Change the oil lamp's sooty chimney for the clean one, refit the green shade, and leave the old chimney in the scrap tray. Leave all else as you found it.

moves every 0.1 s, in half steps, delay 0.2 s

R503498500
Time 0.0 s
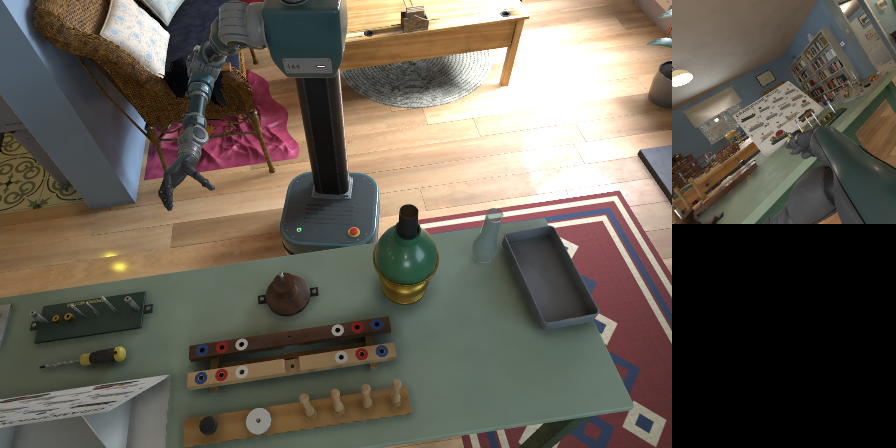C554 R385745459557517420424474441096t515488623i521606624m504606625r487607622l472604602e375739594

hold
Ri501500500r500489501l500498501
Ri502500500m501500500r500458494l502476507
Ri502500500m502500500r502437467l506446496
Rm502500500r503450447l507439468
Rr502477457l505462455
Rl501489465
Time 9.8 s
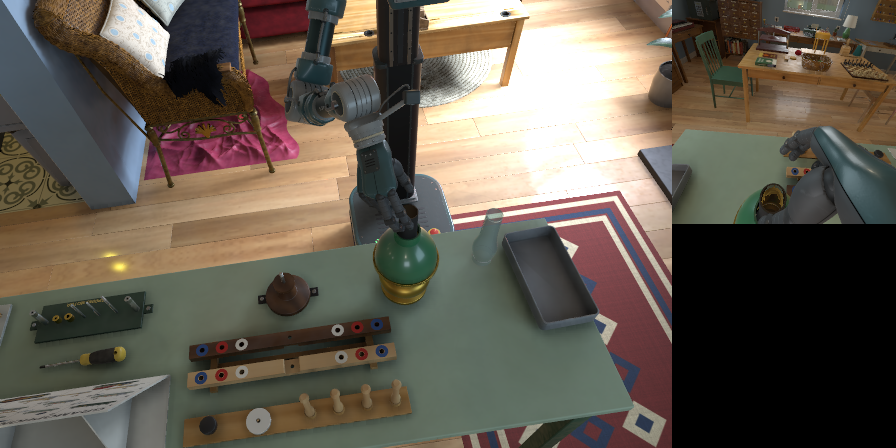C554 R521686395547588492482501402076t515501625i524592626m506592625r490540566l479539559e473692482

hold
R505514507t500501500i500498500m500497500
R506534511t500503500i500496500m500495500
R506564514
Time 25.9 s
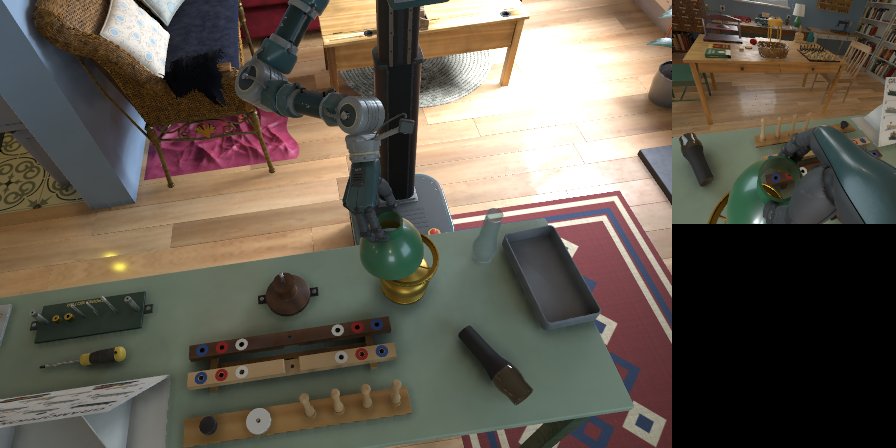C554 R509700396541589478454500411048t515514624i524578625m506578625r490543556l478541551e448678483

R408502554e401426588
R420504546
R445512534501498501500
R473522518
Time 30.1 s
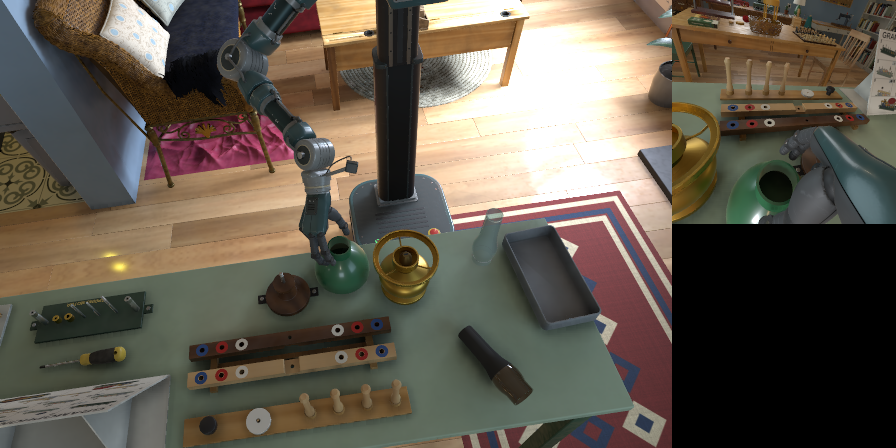C554 R484738409537591481456499410076t515501624i524592625m507593625r490541561l479539556e434680509

R504414501e464444492
R504438501r500501501
R504466501r500501501
R503486503r500501501
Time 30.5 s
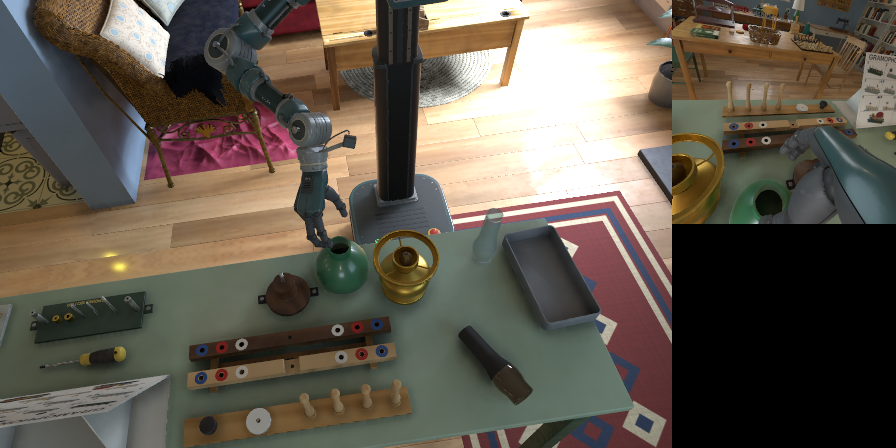C554 R484719409536591481456499410076t515501624i524592625m507592625r490539564l478539559e429672507

hold
Rr500500501
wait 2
B504505500
B512515500
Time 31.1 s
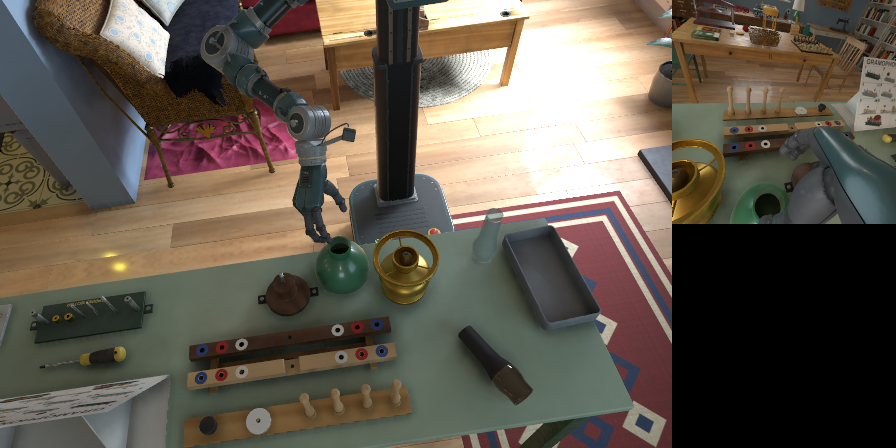C554 R484716409537591481456499410076t515501624i524592625m507592625r490540566l478539559e427669506

R507502501 B522528500
B530539500
B536546500
B540551499
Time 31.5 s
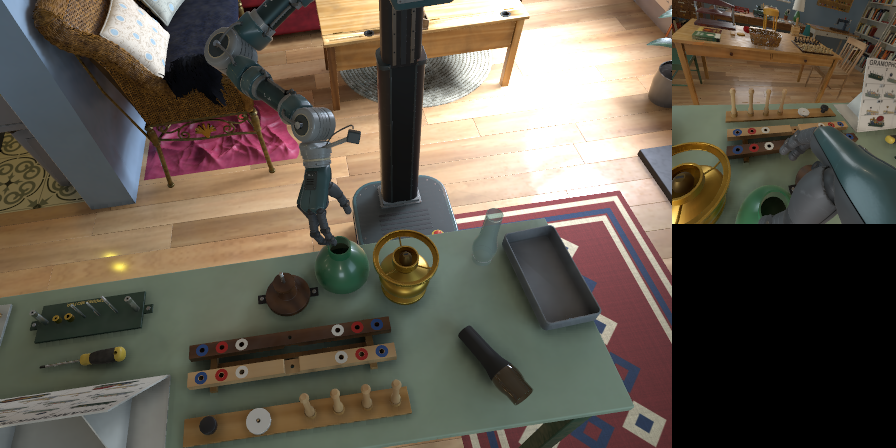C554 R488716406537591481456499410076t515501624i524592625m507592625r490540566l478539559e433669502

B540551499
B538549499
B533542499
B527534499
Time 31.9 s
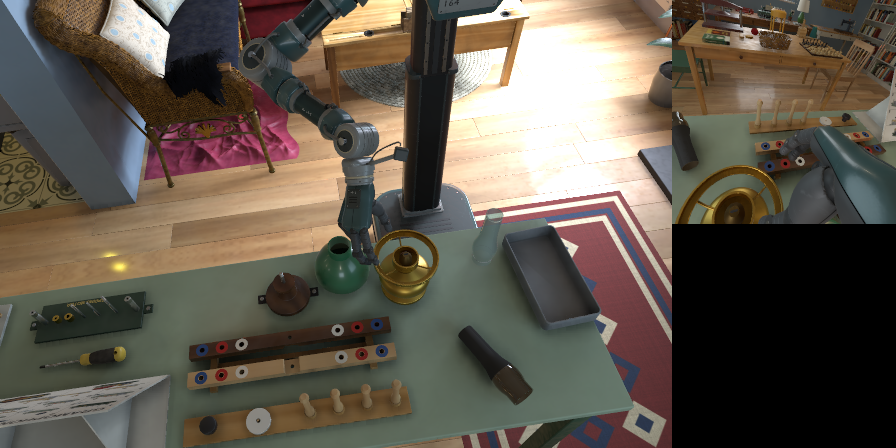C554 R511716392536591481456499410076t515501624i524592625m507592625r490540566l478539559e455669489

B518523500
B508511500
hold
hold
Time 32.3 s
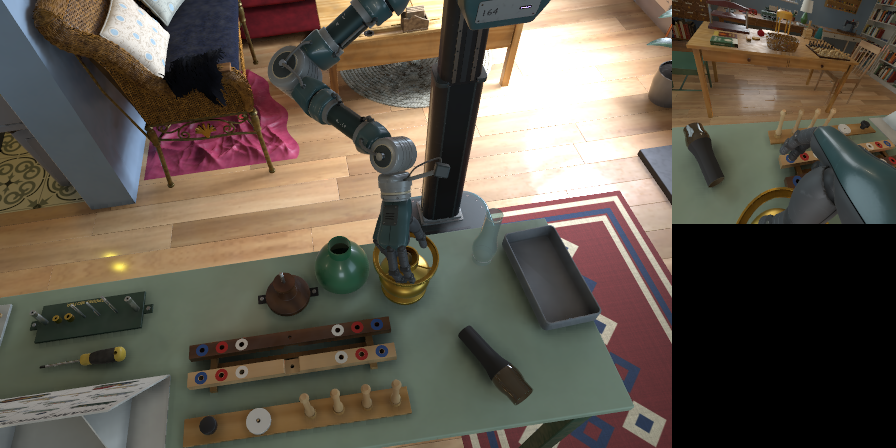C554 R527716382536591482456499410076t515501624i524592625m507592625r490540566l478539559e469669480

hold
hold
hold
hold
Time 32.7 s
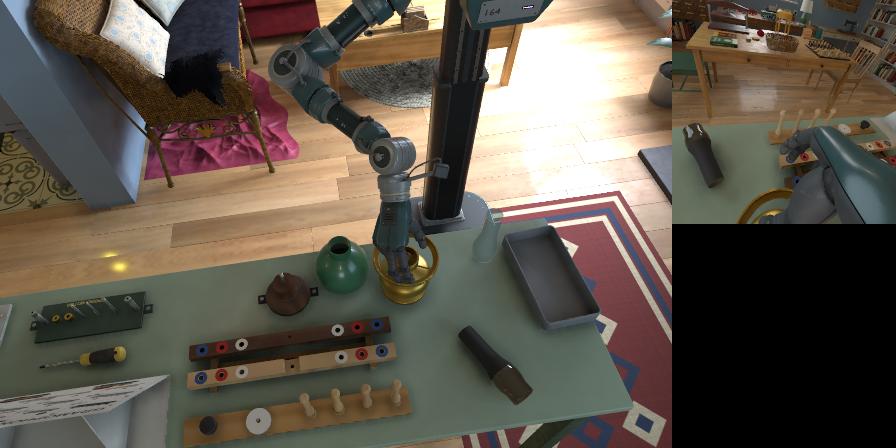C554 R525717383537591481456500410076t515501624i524592625m507592625r490540566l478539559e469668480

hold
hold
hold
R511502494500504500500t500501500i500499500m500499500
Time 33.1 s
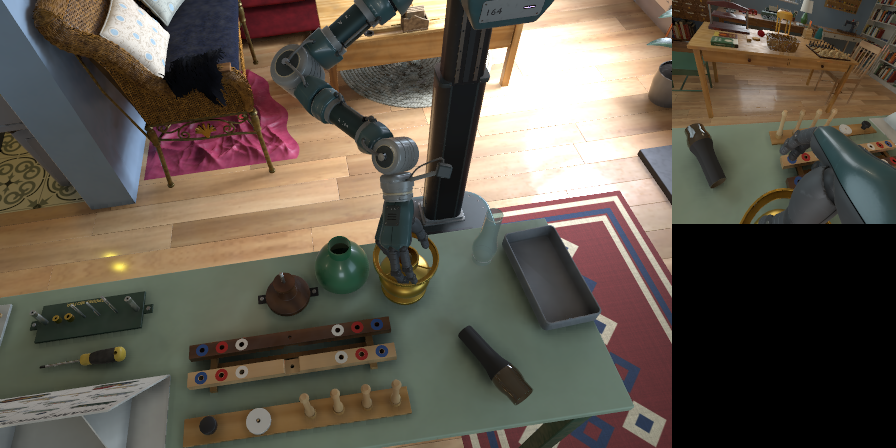C554 R526716383537591481456499410076t515501624i524592625m507592625r490540566l478539559e470669480

R525506482501506499500t500507500i499496500m500496500r500500499
R546514464503512497500t500502500i500498500m500498500r499500500
R564520447504518496500t500506500i500496500m500496500
R579522434504524496500t500499500i500501500m500499500
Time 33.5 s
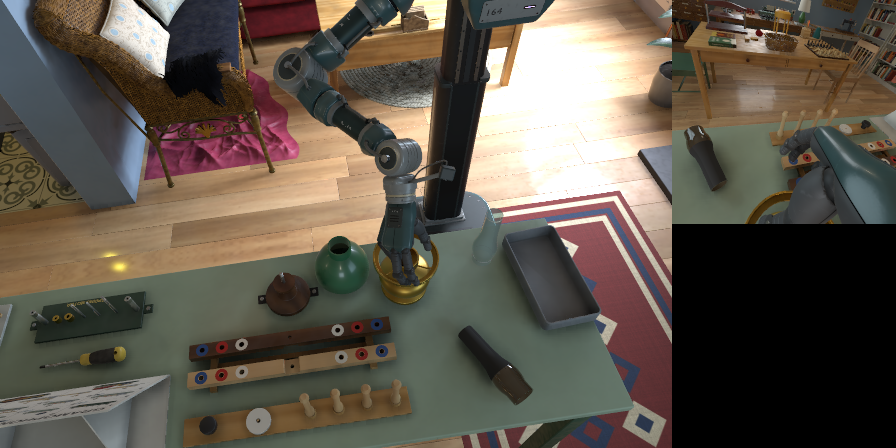C554 R528717381537591481454500411073t515503624i524591625m507591625r490540566l478539559e472671478

R583522429506526497500i500501500
R584522428506526497500i500501500m500501500r501500500e604534424
R584524428505526494500e604520427
R581526428505526494500e607512430
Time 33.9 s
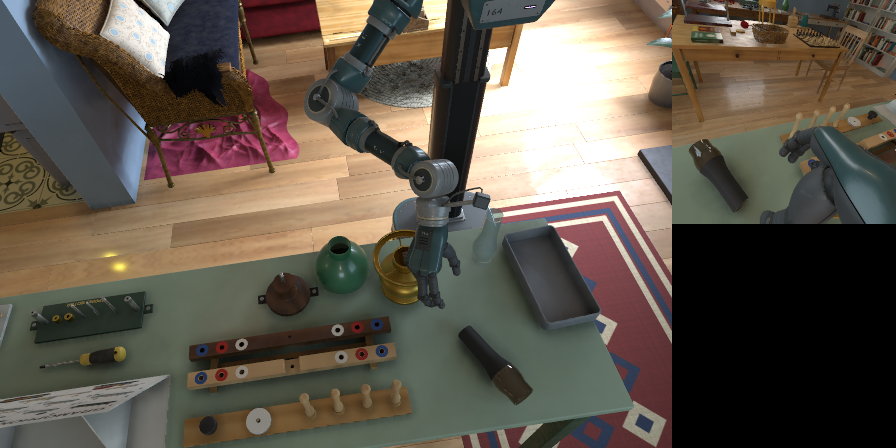C554 R542721368537591479441505419068t515505624i524589625m507589625r489540566l478539559e490683465

R577534433505528494500e607506438
R560552449504528496500
R540574468504526496500
R516590488504526496500
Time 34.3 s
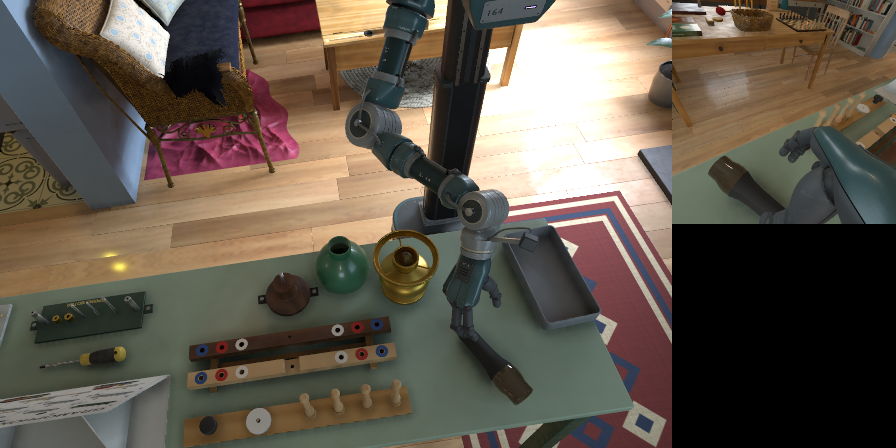C554 R558726352536590476428511432070t515505624i524589625m507589625r490540566l478539559e513687450

R504592498504524496500
R500574506503518497500
R502548504501510499500
R501522501
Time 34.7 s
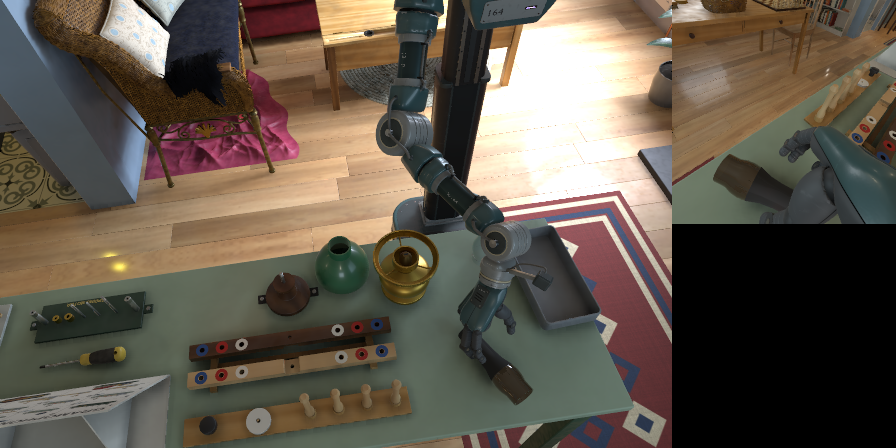C554 R563743348535590473417516446070t515505624i524589625m507589625r490540566l478539559e527689447

hold
hold
hold
hold
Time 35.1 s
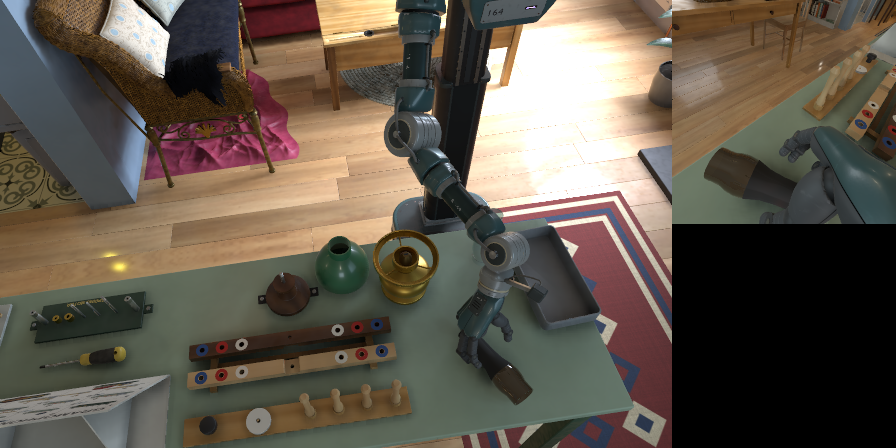C554 R563749348534590472415517450070t515505624i524589625m507589625r490540566l478539559e531690448

hold
R499498504
R497498503
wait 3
R502514504t500502500i500498500m500498500
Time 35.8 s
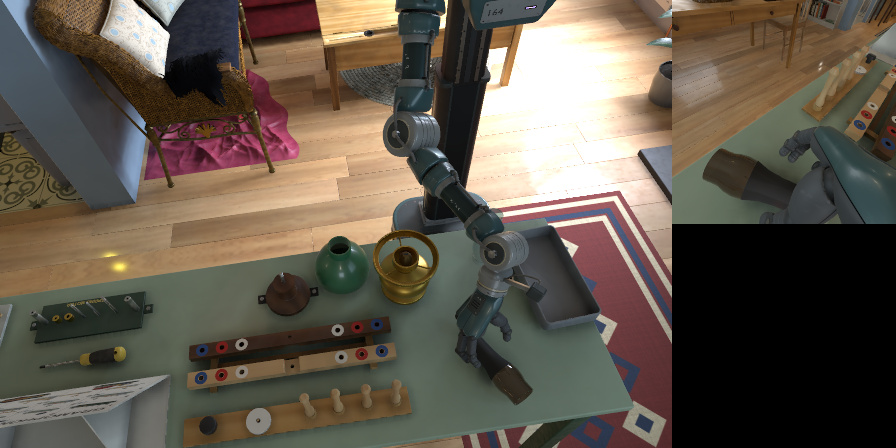C554 R563749348534590472415517450070t515505624i524589625m507589625r490540566l478539559e530690448

R502528507503498500500t500505500i500495500m500495500
R502544507i500495500
R503546506t500505500i500495500m500495500e508496494
R502542504t500504500i500495500m500495500e508494494
R500530503t500504500i500495500m500495500
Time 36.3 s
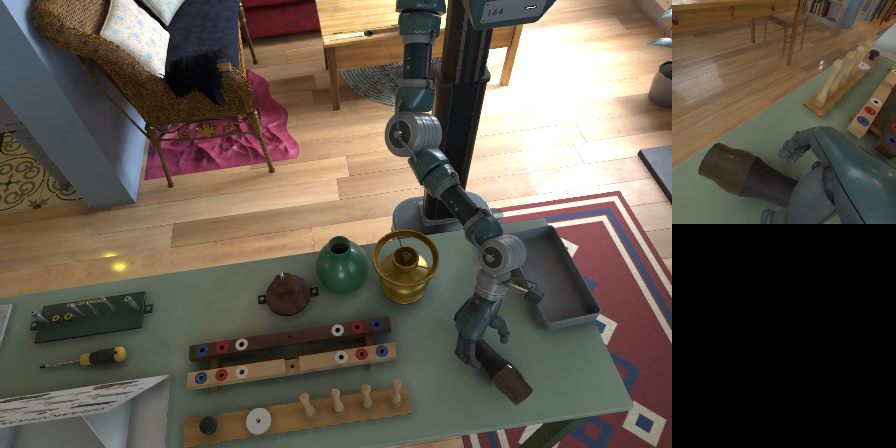C554 R563754348534590474416517449062t515508624i524585625m507585625r490540566l478539559e532690448

Rt500504500i500495500m500495500
R503506503t500504500i500495500m500495500
Rt500504500i500495500m500495500
Rt500504500i500495500m500495500
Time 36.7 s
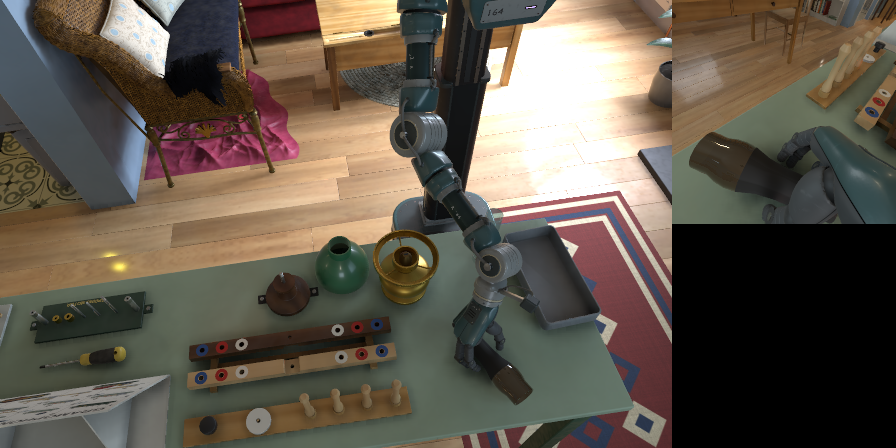C554 R563760349534590474416517449051t515513624i524579625m506579625r490540566l478539559e534690447

Rt500504500i500495500m500495500
Rt500504500i500495500m500495500
Rt500504500i500495500m500495500
Rt500501500i500499500m500495500
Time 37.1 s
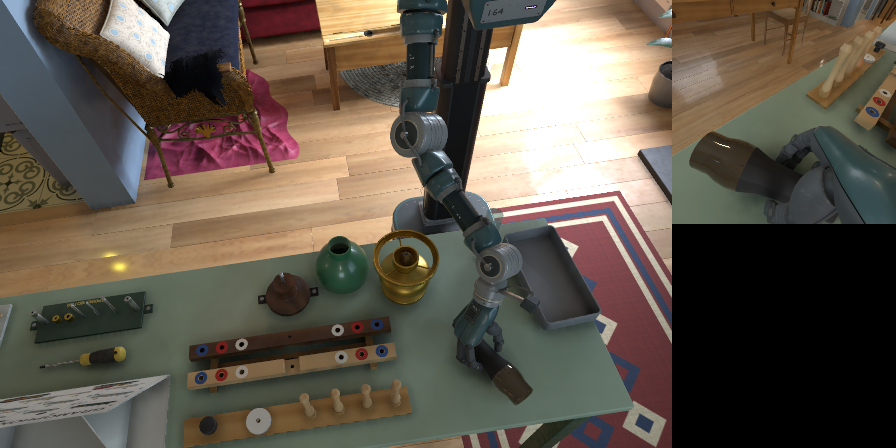C554 R563760348534590474416517449040t515518624i524573625m506573625r490540566l478539559e534690447

Ri500499500m499500500
Rt500508499i499496499m500498499r500500499
Rt501515497i499493498m500496498r500500497l501500497
Rt501519496i499491498m500492497
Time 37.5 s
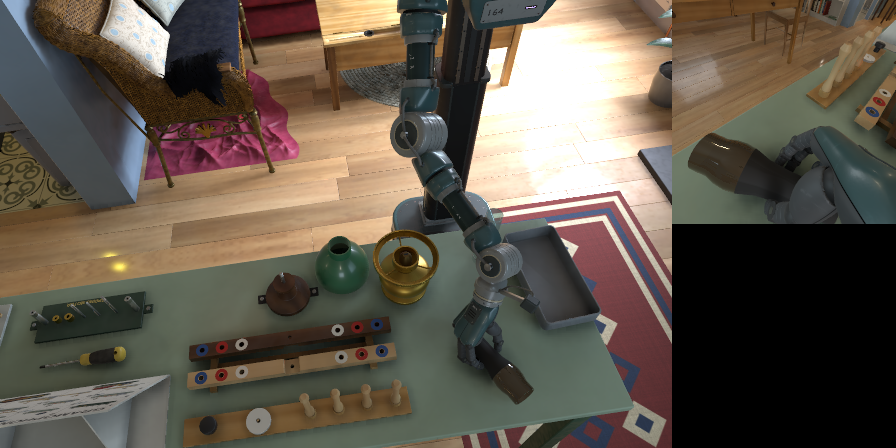C554 R563760348534590474416517449037t515518625i524571626m506569625r490540566l478539559e534690447

Rr500500497
Ri499490498m500492498r500500497l501500498
Rl500500498
Rr500500497l500500498
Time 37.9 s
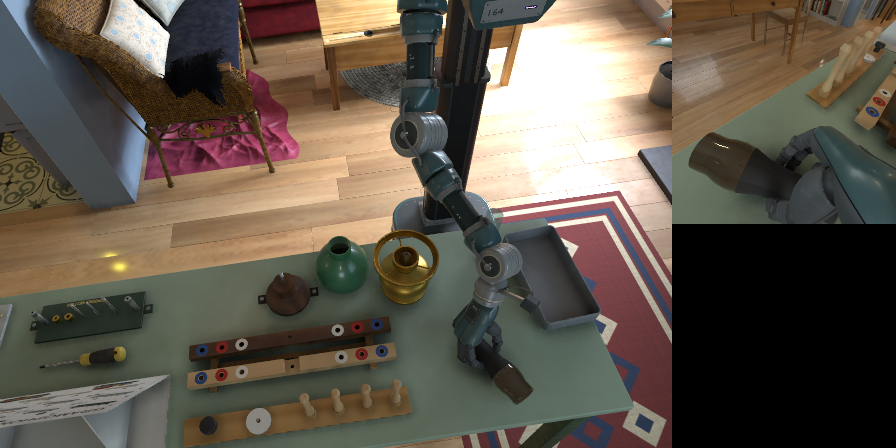C554 R563760349534590474416517449034t515521624i524570625m506569625r491540563l479539557e534690447

Rr500500497l500500498
hold
R500496503t502518496r499501498l500501498
R500488503
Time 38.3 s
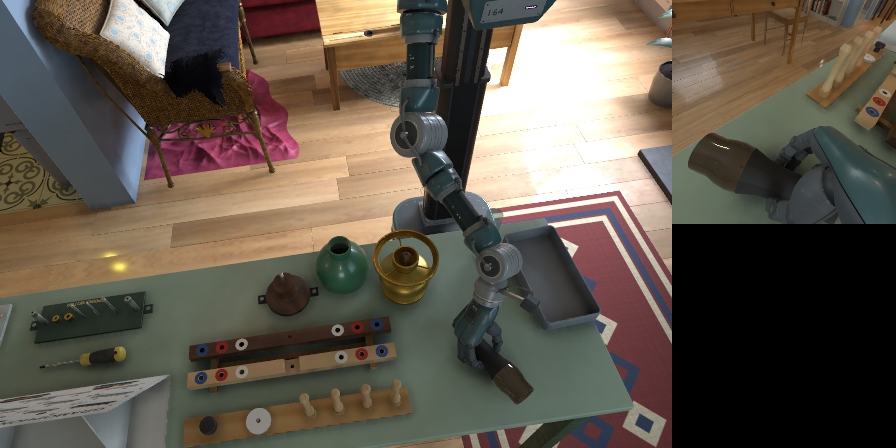C554 R563760349534590474416517449034t515520624i524570625m507569625r491540559l479539554e534690447

R503476503
R503454503r500501499l500501499
R503426503
R508408510500502500500
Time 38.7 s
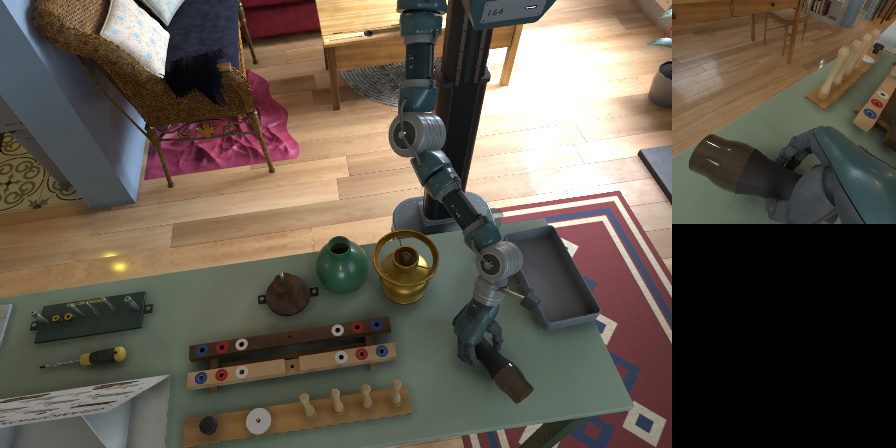C554 R563758349534590474416517449034t515521624i524570625m507569625r490540558l479540552e533690447

R522404523499504499500r500501499l500501499
R540420545501508499500e482504508
R558446567501514499500e499512516
R573474583501518499500m499492497r500502499e517522523
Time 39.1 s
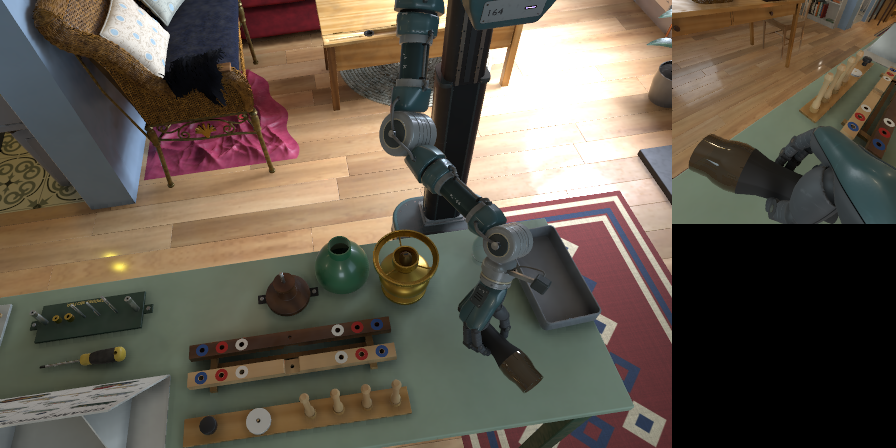C554 R564741350534590473415517450034t515521624i524570625m507569625r490541557l478541551e528690448

R582494591501518499500e530528530
R582502591501518499500
R582504591501520499500
R582504591501520499500
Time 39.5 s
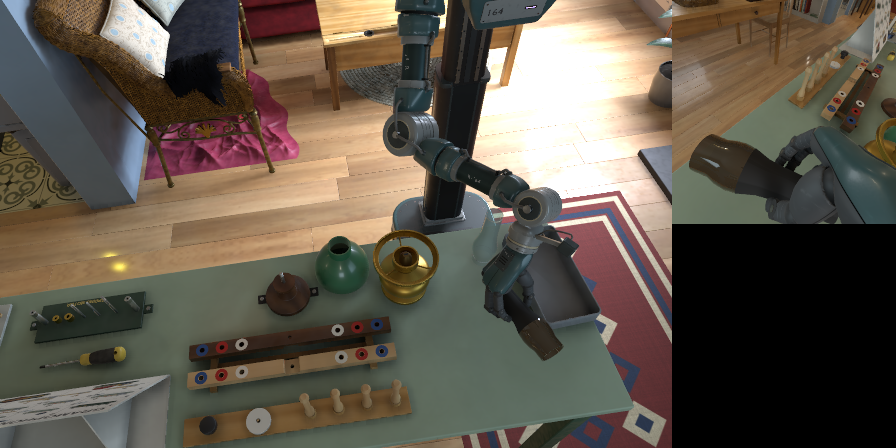C554 R577733365532590470410519460034t515521624i524570625m506569625r490543555l478542551e531694453

R581502590500520497500
R579504588500518497500e547518532
R576510585501518499500e547514532
R566526573501514499500e535508524
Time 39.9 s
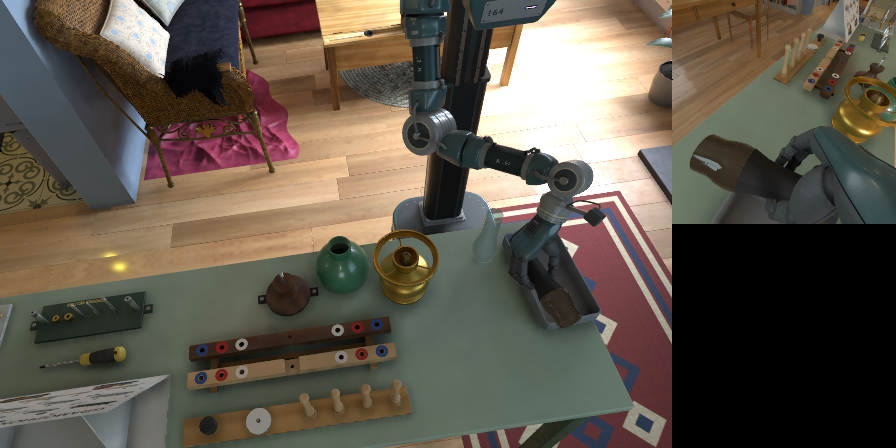C554 R593733382529589466406520473034t515520624i524570625m506569625r490543555l478542551e543699460

R546550553501510499500e513502509
R526560531500508500500e494500497
R509552514500504500500
R503532506
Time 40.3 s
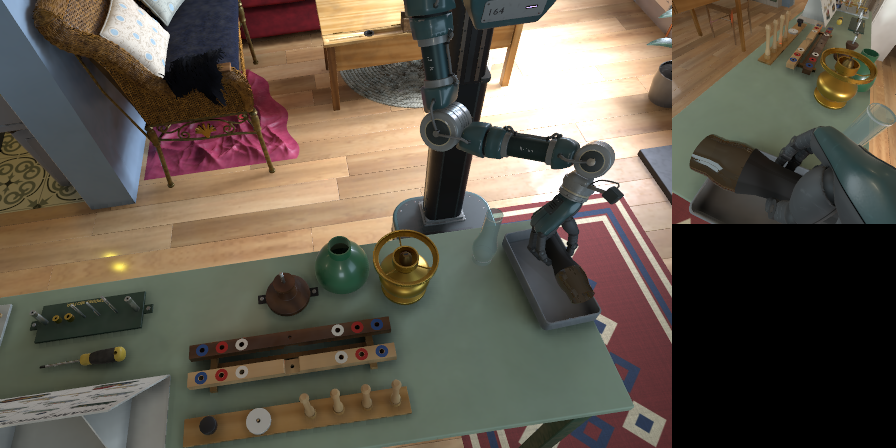C554 R606738397526589463404521483034t515520624i524570625m506569625r490543555l478542551e552701464

hold
hold
hold
R503508506497500503500
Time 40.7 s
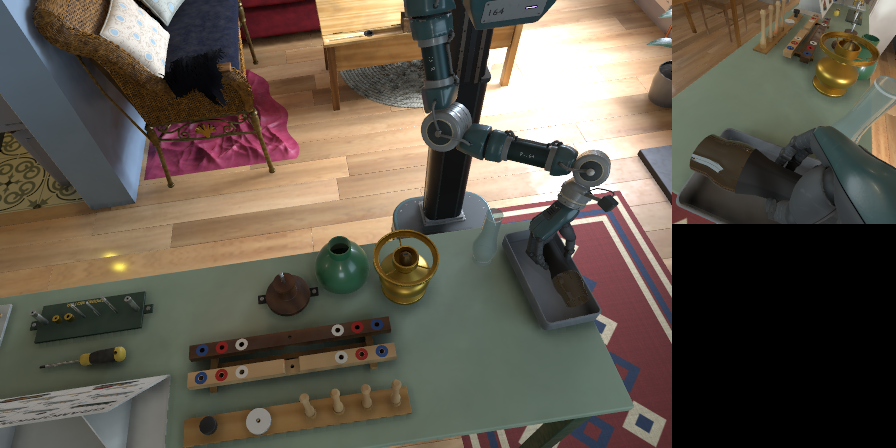C554 R607746398525589463403521485034t515520624i524570625m506569625r490544555l478542551e552701465

R505516513495498506500
R507530519493498507500e490500499
R504542520492500509500e488498492
R502548513e491498492
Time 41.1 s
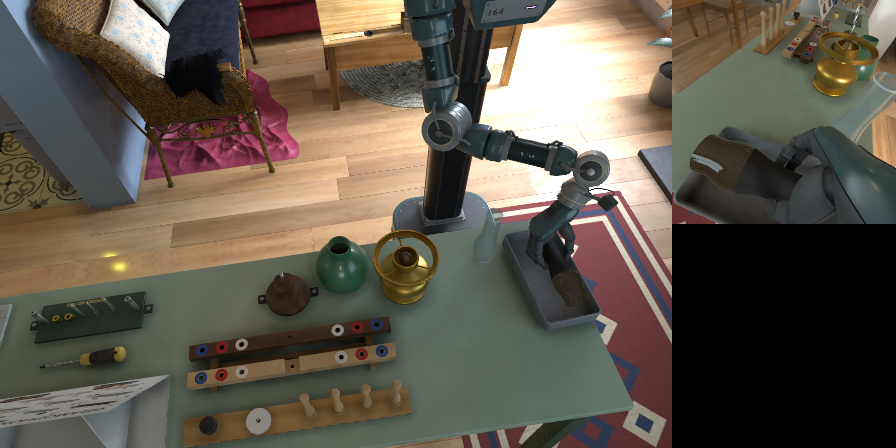C554 R607747400523589461403518484034t515520624i524570625m506569625r490543555l478542551e553702465

R502548507499500504500e493498493
R501538501e491496489
R501528501t501513497i499493498m500494498e488496489
R501516501t500505500i500498500m500498500e487498494
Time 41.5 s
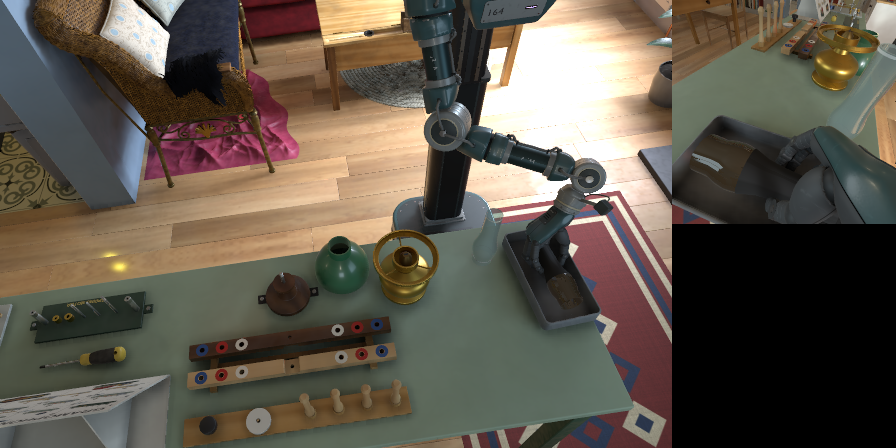C554 R608757401520589459402514483034t515520624i524570625m506569625r490544555l478542551e553701464

R501508501t500499500i500501500m500501500e489498498
R501506501t500499500i500502500
Rt500499500i500502500m500502500
Rt500498500i500502500m500503500
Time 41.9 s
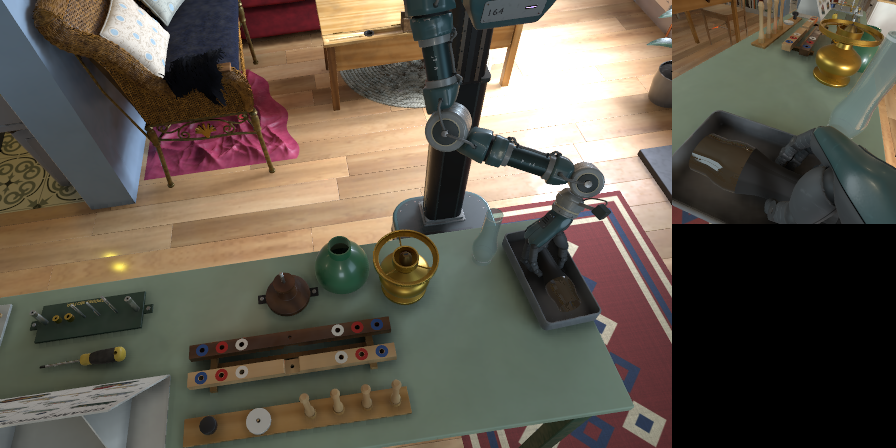C554 R608759401520589458402514483037t515519625i524571626m506570625r490544555l478542551e553700463

Rt500495500i500506500m500507500r500499501l500499501
Rt500493500i500509500m500510500r500499502
R501496501500498500500t500498500i500504500m500505500r500498506l501498505
R500486503500494500500t500495500i500506500m500507500r500499504l501499504
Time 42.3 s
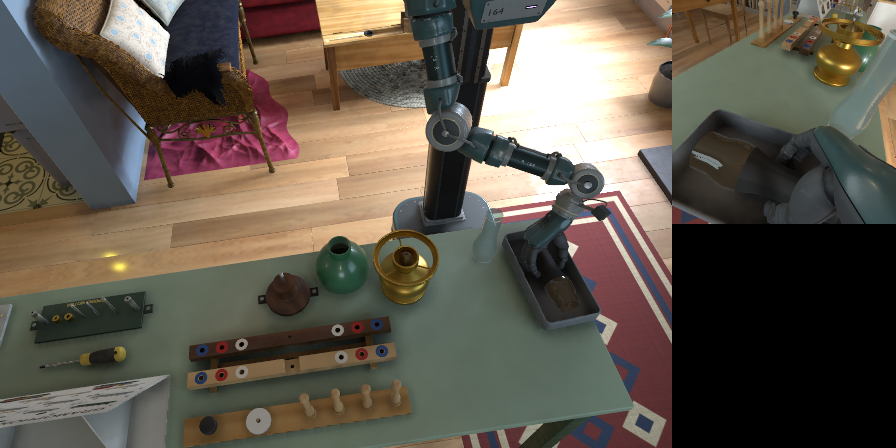C554 R608759401520589459402514483045t515515625i524576626m506575625r490543556l478541551e553700463

R500470503499486501500t500491500i500510500m500510500r500498507l501499506
R501446501497478503500t500492500
R503426500496470504500r500499504l500499504
R500412500496466504500l500500502e438486468
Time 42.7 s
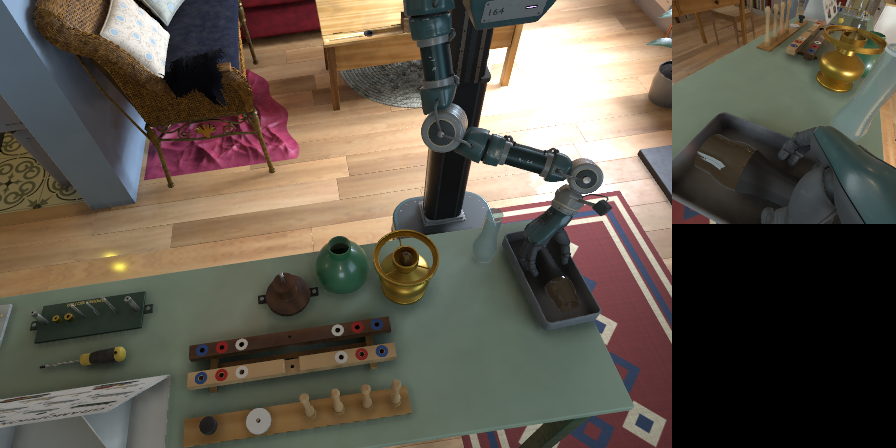C554 R608755402522589460404513477064t515507625i524586626m506586625r490540563l479540557e551700463

R500408500496464504500l500500501e436480463
R500408500497464503500r500500501e439476463
R493416505499464504500e436476469
R474430511497464506500
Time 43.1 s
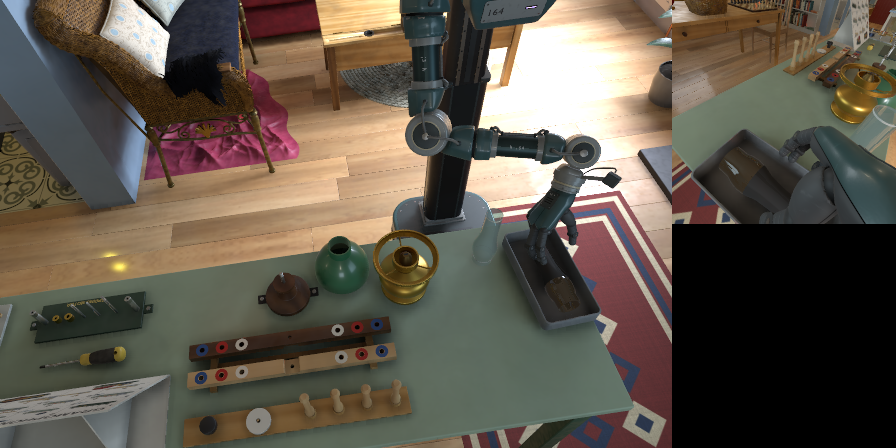C554 R607737401529588463412510454069t515505625i524589626m506589625r490540565l479539560e541698458

R451444518497464506500
R432454525496464504500
R422462529497464503500e367464509
R418468531497464503500e361454517
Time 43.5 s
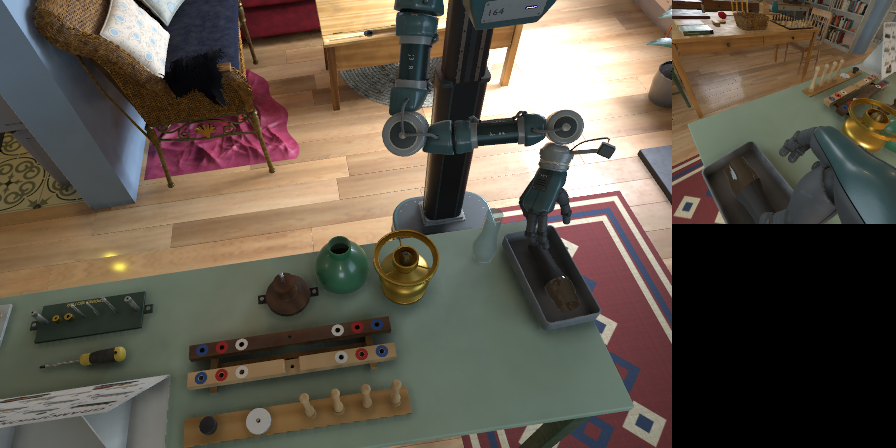C554 R600723404534589470426506433070t515504625i524589626m506589625r490540566l479539560e528694453

R418472531497464503500e360444524
R418474531497464506500e360436535
R425482529497466506500e372430540
R442496523497468503500
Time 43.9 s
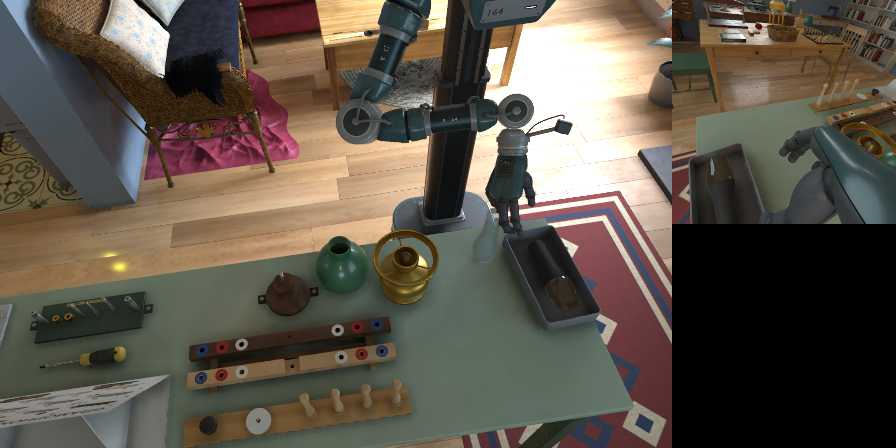C554 R584716410539589477445503417070t515504625i524589626m506589625r490540566l479539560e503686456

R464510516499474501500
R483518509499482501500
R496520504499490501500
hold
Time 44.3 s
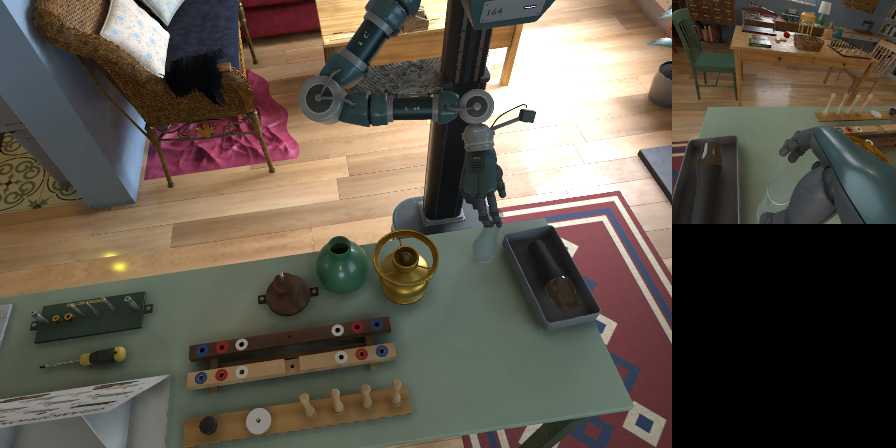C554 R573716414541590484463500407070t515504625i524589626m506589625r490540566l479539560e484676463

R501506501500498500500
hold
hold
hold
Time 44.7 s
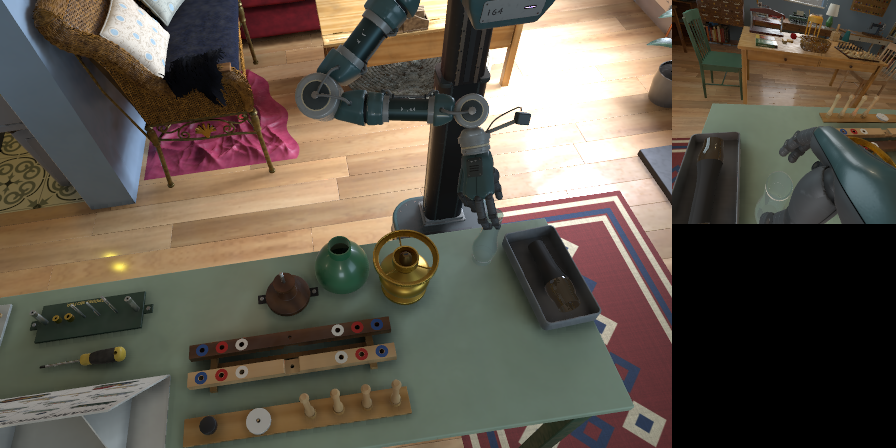C554 R572718414541590486467500406070t515504625i524589626m506589625r490540566l479539560e482675465

hold
hold
R504502501
hold
R504502501
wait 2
R501510501t500502500i500498500m500498500
R501524501t500504500i500496500m500495500
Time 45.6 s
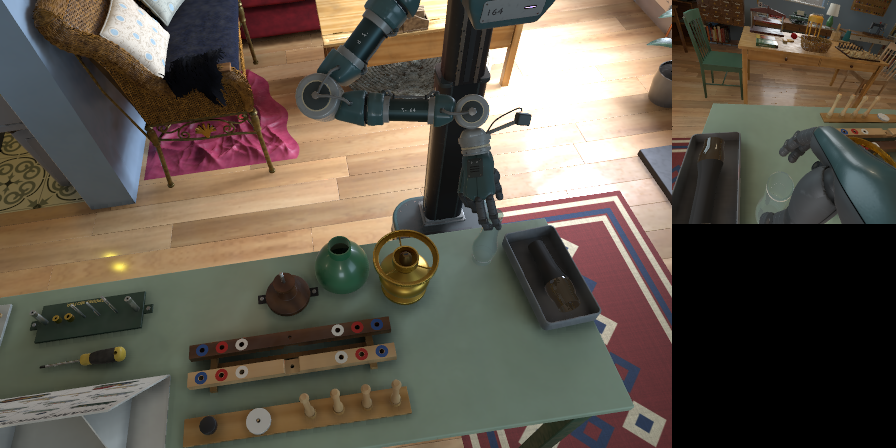C554 R573718414541590486466500406070t515504625i524589626m506589625r490540566l479539560e482675464

R500546503500500503500t500504500i500496500
R499562501t500504500i500495500m500495500
R499566501t500504500i500495500m500495500e494504516
R499558501t500504500i500495500m500495500
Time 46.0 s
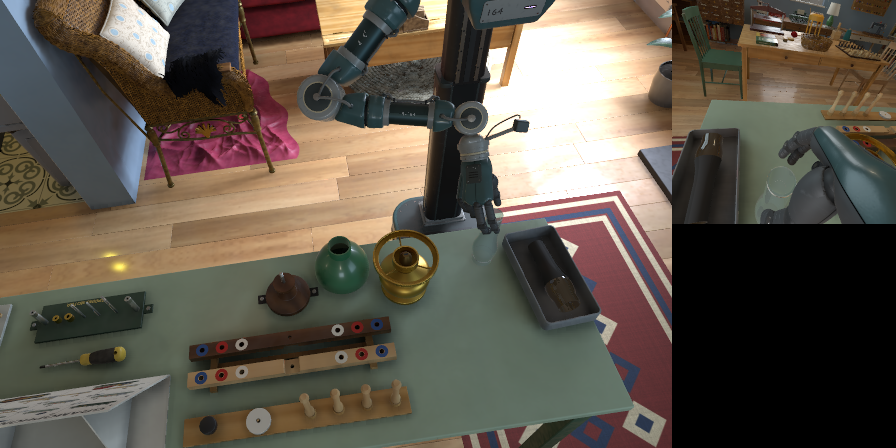C554 R572724414540590486467500406062t515508625i524585625m506585625r490540566l479539560e483676466

R501544501t500504500i500495500m500495500
R501532501t500504500i500495500m500495500
R501516501t500504500i500495500m500495500
Rt500504500i500495500m500495500
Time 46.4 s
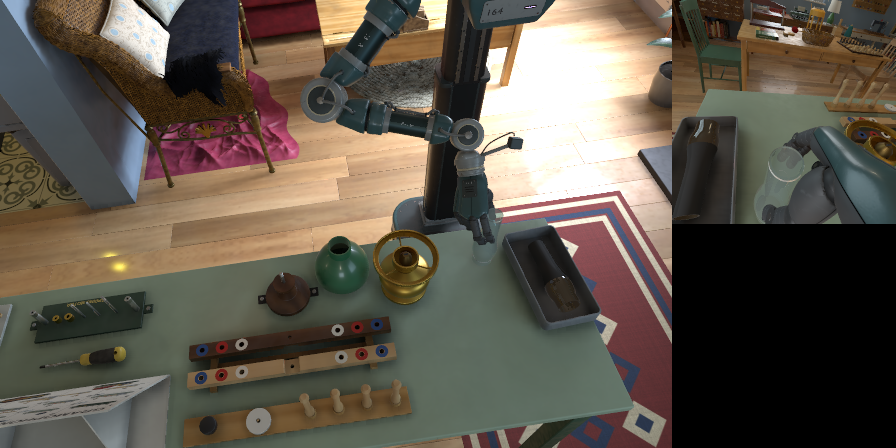C554 R572735414540590486466500406051t515513625i524579626m506578625r490540566l479539560e484679468

Rt500504500i500495500m500495500
Rt500504500i500495500m500495500
Rt500505500i500495500m500495500
Rt500505500i500494500m500495500
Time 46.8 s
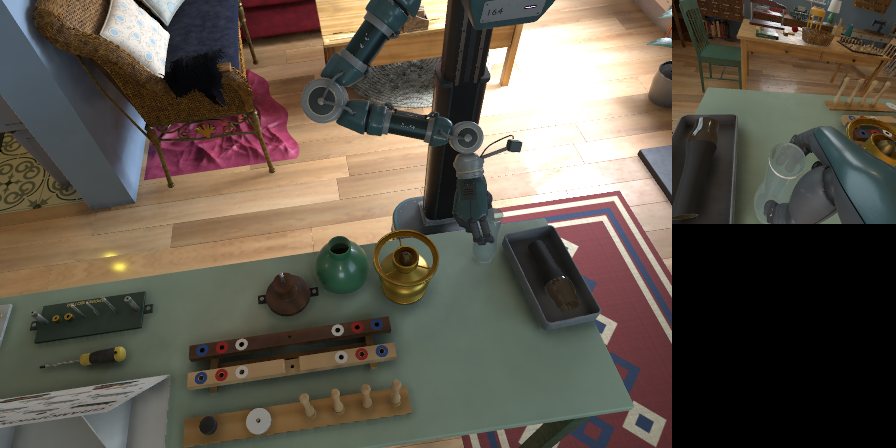C554 R572736414540591486466500406040t515517625i524573626m506572625r490540566l479539560e484680468

Rt500505500i500494500m500495500
Rt500504499i500498499m500499499
Rt501511498i499496499m500497499r500501498l500500498
Rt501518496i499494498m500494498r500500497
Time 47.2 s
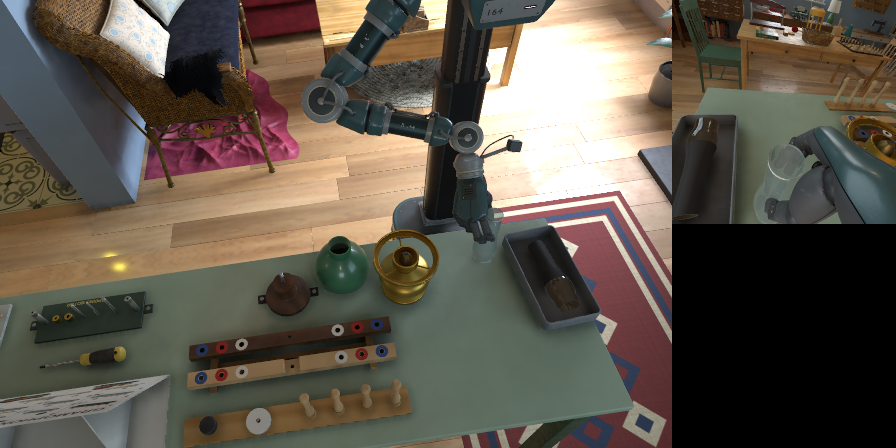C554 R572736414540591486466500406034t515519625i524568626m506568626r490540566l479539560e484680468

Rt502518496i499492498m500492497l501500497
R503498503t502518496i499490498m500491497r500500497
R503496503r500500497l501501498
R503488500l501500498
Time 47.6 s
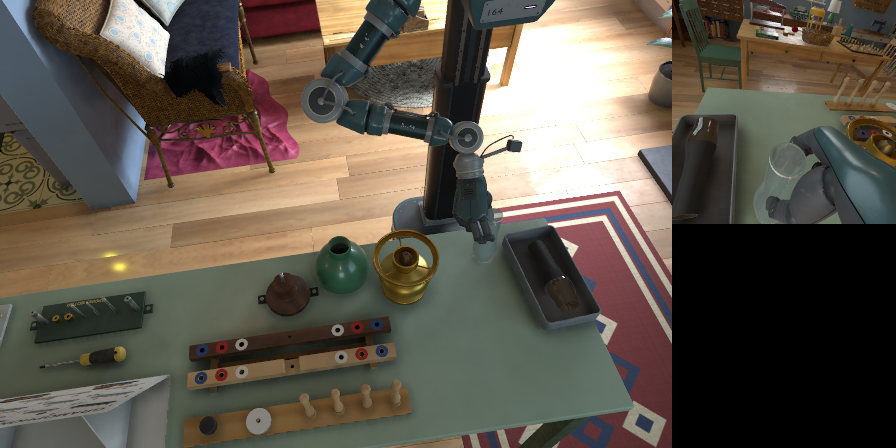C554 R572736414540591486466500406032t515522624i524569626m506568625r491540563l479539557e484680468

R501478501500502500500t501518496r500500497l500500498
R501454501
R503426503500504500500r499500497l500500498e482468487
R501400499500506503500e483462477
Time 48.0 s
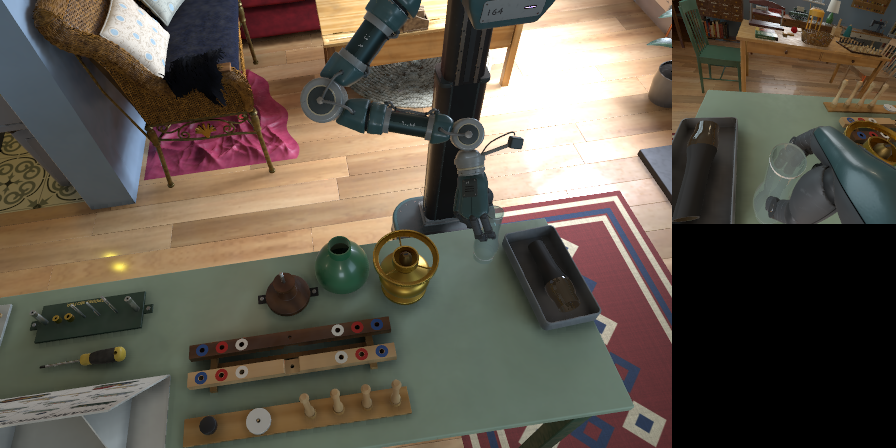C554 R572732414540591485466500406032t515521624i524568626m506568625r491540560l479540554e484679468

R497388494503506506500t502518496r500501498l500501498e487458469
R484392488503506508500e482450473
R464402478505508510500e471438479
R440422470505508513500r499501499l500501499
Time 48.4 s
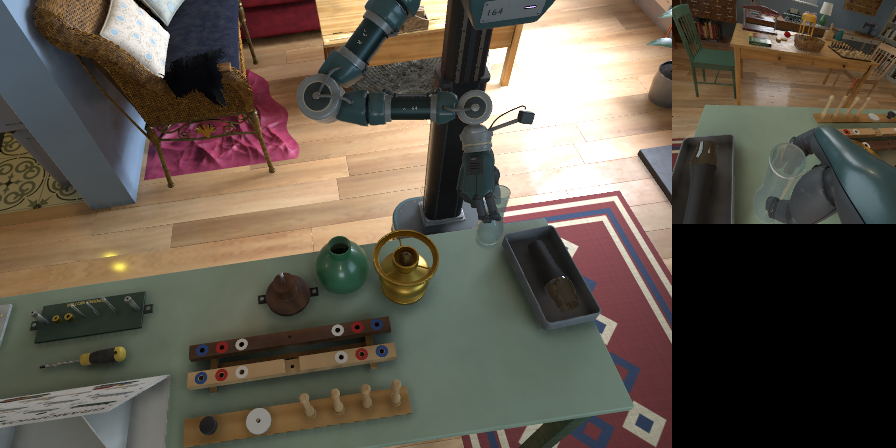C554 R571712413537592485462500407032t515521624i524568626m506568625r490540557l479540552e483674463

R422446464506508514500
R410466462506508514500
R407476459508506512500i498490497r500502499
R406482461506506514500
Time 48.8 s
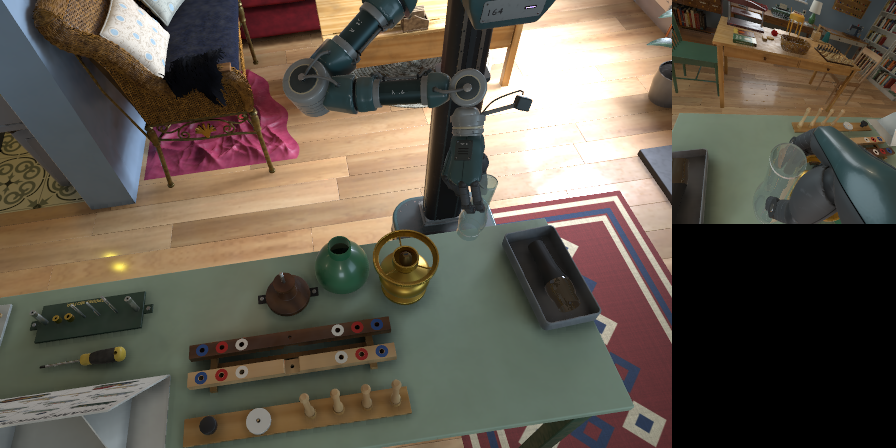C554 R557698407529595487457500410032t515521624i524568626m506568625r490541556l478541551e478664459

R407484459505506513500
R415488463503506511500
R428496470503506511500
R451510480502504510500
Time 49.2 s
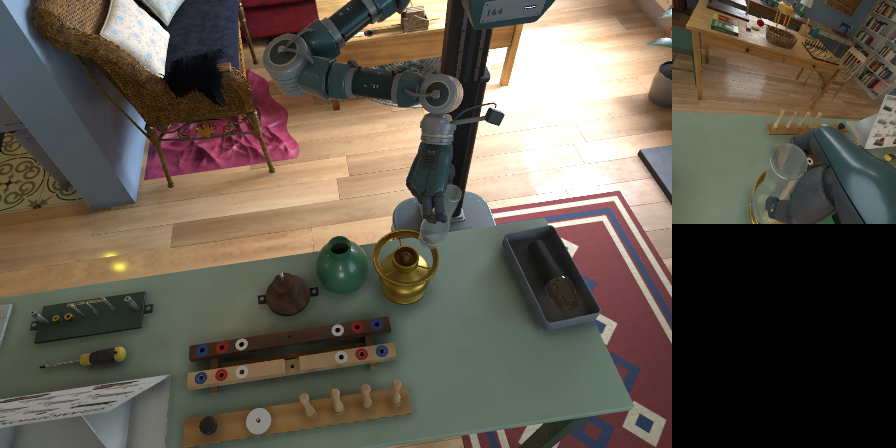C554 R537695398520598490454501411031t515521624i524568625m506568625r490543556l478542551e469653466

R477524490502504507500e488486513
R494526497
hold
hold
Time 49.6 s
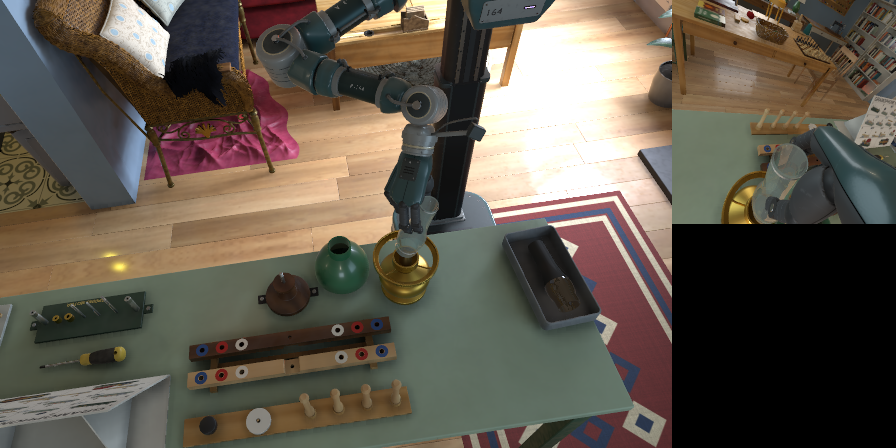C554 R528697394514599492451500413031t515521624i524568625m506568625r490543556l478542551e466650469

hold
R503506500502500504500
R503512497505500507500
R503516497
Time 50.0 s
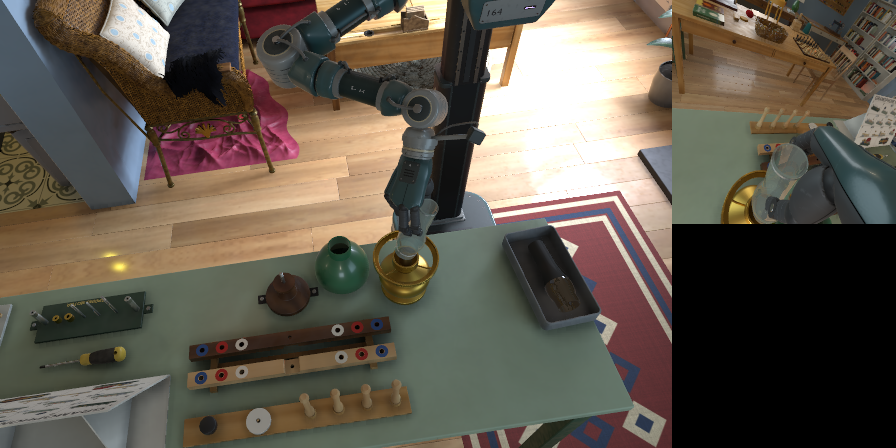C554 R528698394514599492451500413031t515521624i524568625m506568625r490543556l478542551e466650468

R503516500503500503500
R500518503
R503516503
R507514501
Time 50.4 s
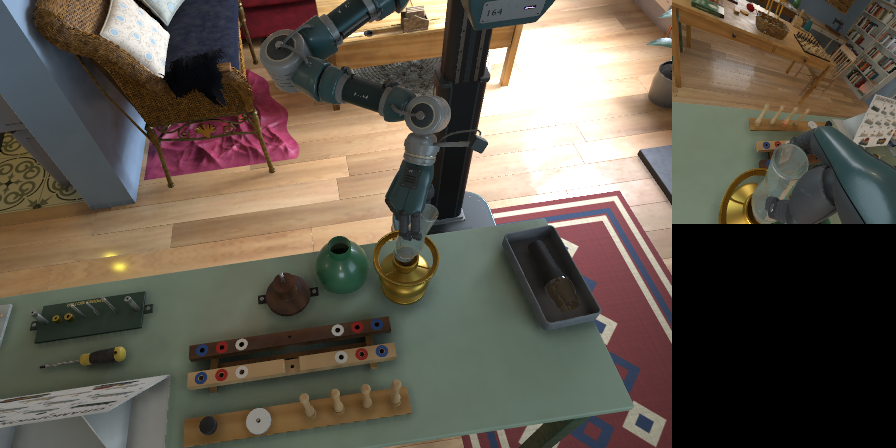C554 R528701393511599495451501413031t515521624i524568625m506568625r490543556l478542551e468651467

R513510498
R514510496
R513508498499500499500
R503510503497500494500
